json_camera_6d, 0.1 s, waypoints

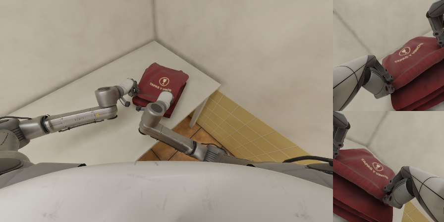R -3 -51 697, 13 20 97, 37 -92 14, 0, tips 16 36 135, 27 51 135, 7 53 137, -11 52 132. L -184 -118 735, 13 20 97, -37 92 -13, 2, tips 16 -34 135, 25 -52 135, 6 -53 136, -11 -51 132. Base. Head 0 60. Camera 675, 0 -49 -87
{"right": {"position": [-0.003, -0.051, 0.697], "rotation": [-0.920, -0.341, 0.192, 0.369, -0.920, 0.135], "gripper": 0.000, "thumb": [0.016, 0.036, 0.135], "index": [0.027, 0.051, 0.135], "middle": [0.007, 0.053, 0.137], "ring": [-0.011, 0.052, 0.132]}, "left": {"position": [-0.184, -0.118, 0.735], "rotation": [0.919, 0.343, -0.193, -0.371, 0.919, -0.135], "gripper": 0.002, "thumb": [0.016, -0.034, 0.135], "index": [0.025, -0.052, 0.135], "middle": [0.006, -0.053, 0.136], "ring": [-0.011, -0.051, 0.132]}, "base": [0.000, 0.000, 0.000], "head": [0.001, 1.052]}

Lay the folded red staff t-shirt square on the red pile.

{"right": {"position": [-0.010, -0.038, 0.700], "rotation": [-0.919, -0.346, 0.191, 0.373, -0.919, 0.130], "gripper": 0.000, "thumb": [0.019, 0.060, 0.126], "index": [0.022, 0.040, 0.130], "middle": [0.006, 0.044, 0.132], "ring": [-0.011, 0.052, 0.132]}, "left": {"position": [-0.191, -0.104, 0.738], "rotation": [0.920, 0.343, -0.192, -0.371, 0.918, -0.139], "gripper": 0.000, "thumb": [0.017, -0.056, 0.127], "index": [0.021, -0.039, 0.130], "middle": [0.005, -0.044, 0.132], "ring": [-0.011, -0.052, 0.131]}, "base": [0.000, -0.001, 0.000], "head": [-0.015, 1.049]}
